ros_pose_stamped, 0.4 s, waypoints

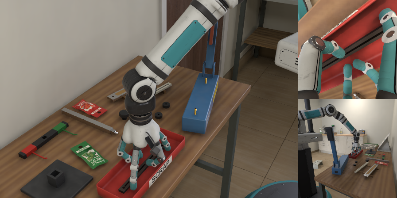R 270 625 24, 0 0 -100, 95 32 0, 23, tips 0 -21 133, 89 -29 145, 11 16 133, -10 16 133, -89 -29 145. Base. Camera -346 1079 731, 66 -52 -54, -63 -78 -3
pose: {position: {x: 0.2699, y: 0.6253, z: 0.0242}, orientation: {x: -0.585, y: -0.811, z: 0.000, w: 0.001}}
gripper: {position: 0.0234}
thumb: {thumb_x: 0.0000, thumb_y: -0.0208, thumb_z: 0.1329}
index: {index_x: 0.0892, index_y: -0.0293, index_z: 0.1448}
middle: {middle_x: 0.0109, middle_y: 0.0160, middle_z: 0.1326}
ring: {ring_x: -0.0103, ring_y: 0.0160, ring_z: 0.1326}
little: {little_x: -0.0894, little_y: -0.0291, little_z: 0.1453}
base: {forward: 0.0000, left: 0.0000, turn_left: 0.000}

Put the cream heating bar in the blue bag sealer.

pose: {position: {x: 0.2695, y: 0.6249, z: 0.0733}, orientation: {x: -0.585, y: -0.811, z: 0.001, w: 0.000}}
gripper: {position: 0.0252}
thumb: {thumb_x: 0.0000, thumb_y: -0.0209, thumb_z: 0.1329}
index: {index_x: 0.1086, index_y: -0.0353, index_z: 0.1326}
middle: {middle_x: 0.0119, middle_y: 0.0170, middle_z: 0.1326}
ring: {ring_x: -0.0116, ring_y: 0.0168, ring_z: 0.1325}
little: {little_x: -0.1073, little_y: -0.0349, little_z: 0.1342}
